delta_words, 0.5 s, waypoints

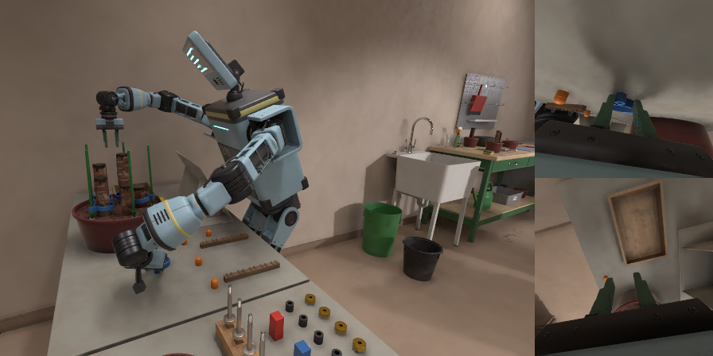R -718 229 1365, 0 100 0, 87 0 49, 34. L -332 521 819, 0 71 71, -100 -1 0, 32. Base. Camera 1301, 1 25 97, 100 -4 0

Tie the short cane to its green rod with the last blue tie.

R right 1 down 1 L up 8 tipaway 0 close 32 B500500500
